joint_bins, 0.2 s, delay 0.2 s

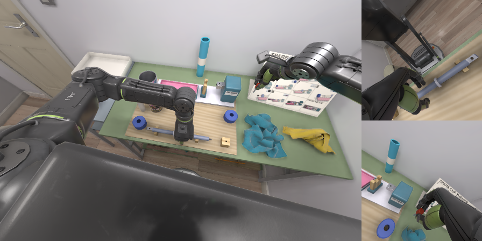R joints 87 52 -90 110 55 -68 66, 534 -200 994, 1 5 -100, 100 -2 1, 9, tips 15 35 124, 23 59 125, 6 60 124, -10 43 56, -22 41 51. L joints 65 29 -91 116 76 -85 -91, 324 68 842, 43 -2 -90, 90 7 43, 34, tips 15 -22 124, 23 -71 125, 6 -71 125, -10 -40 66, -22 -39 60. Torso joints 450. Base. Head 14 62. Camera 86 14 1400, 46 12 -88, 25 -97 0

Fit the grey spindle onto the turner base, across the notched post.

128 128 128 128 128 128 128 0 128 128 128 128 128 128 128 128 128 128 128 128 128 128 128 128 128 128 128 128 128 128 89 128 128 128 128 128 128 128 128 128 128 128 128 128 128 128 128 128 128 128 128 128
